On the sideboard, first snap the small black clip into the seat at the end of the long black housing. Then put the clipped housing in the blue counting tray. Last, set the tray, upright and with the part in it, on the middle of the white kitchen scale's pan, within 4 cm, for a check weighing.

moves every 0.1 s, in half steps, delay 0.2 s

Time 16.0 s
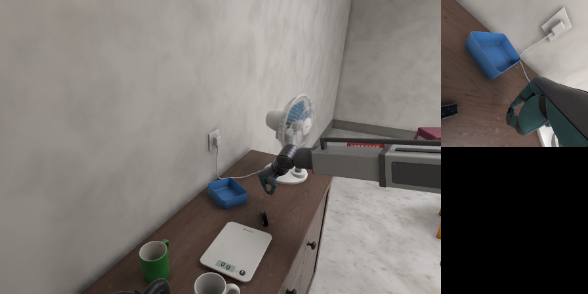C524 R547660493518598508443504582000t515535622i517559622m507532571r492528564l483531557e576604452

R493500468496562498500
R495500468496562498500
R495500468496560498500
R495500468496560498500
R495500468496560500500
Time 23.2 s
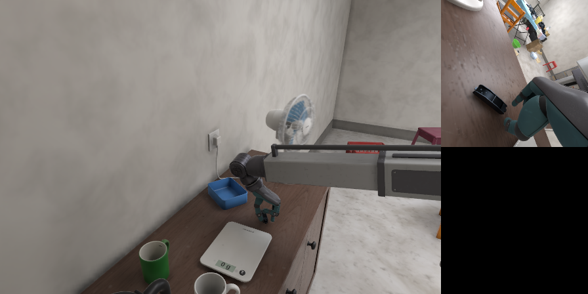C524 R541665457491598480599510504012t515526622i515569623m506536586r491531579l482532570e538609450

R516510518508494510500
R508512508
R502512502
R500516502
R500520502
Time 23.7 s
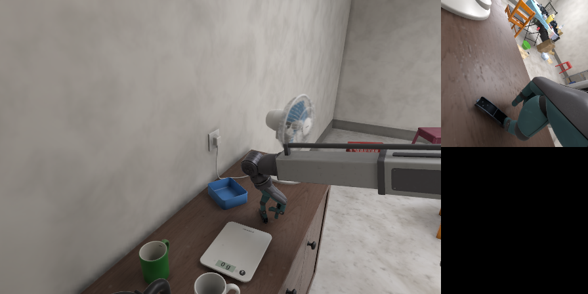C524 R545666462484598486598518511012t515526622i515569623m506537587r491531579l482532570e547607449

R502526500
R500530500t502501501
R500528498
Rt503501503
Rt504502503
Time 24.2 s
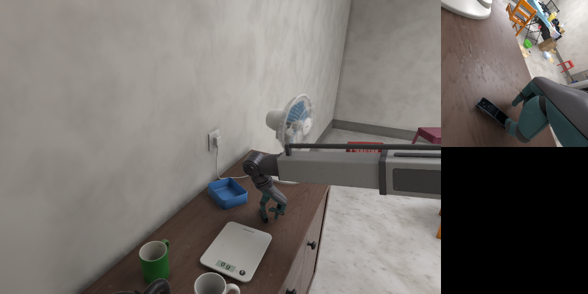C524 R545667462482597486597520511013t513525620i515569623m506537587r491531579l482532570e548608450

hold
R498514498
R494488498t505502502
R482476498
R468478497t501501500
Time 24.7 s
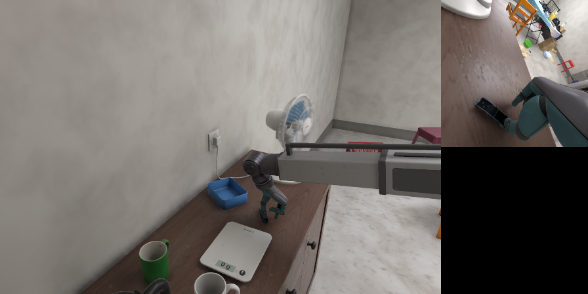C524 R545666462481597486597520511012t514526622i515569623m506537587r491531579l482532570e548608450

R470488497t498500499
R486496500
R498498502t498499499
hold
hold
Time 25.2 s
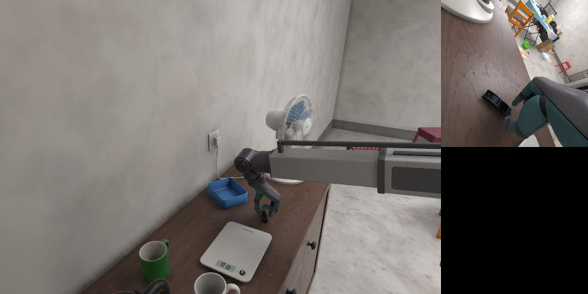C524 R539663461484598486598518511011t516527622i515569623m506537587r491531579l482532570e542605449

R502498502496476498500t500498500i500502500
R500498504492454496500t500497500i500503500
R498498506492444494500
R498498506494444494500
R498498504494444494500
R498498506494444494500
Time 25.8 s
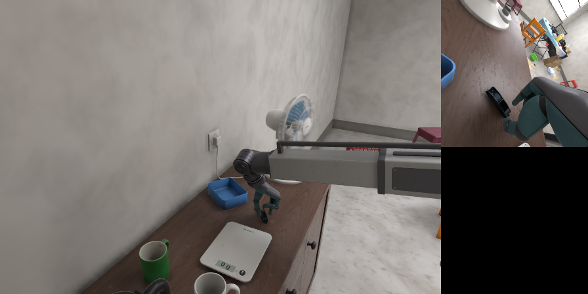C524 R539663461492597478592516537015t515524622i515571623m506537587r491531579l482532570e541605447

R498498506496444494500
R498498506498444492500
R498498504498444492500
R498500504498444492500
R498500504500444492500
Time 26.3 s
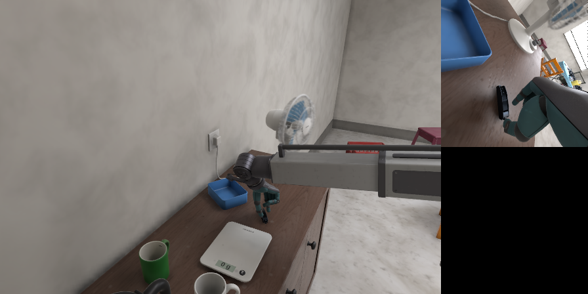C524 R539662462511596474562513578016t515523622i515572623m506537587r491531579l482532570e541605440

R498498504500444492500
R498498502502444492500
R500500502502444492500
R500500502504444492500
R500500502504444494500
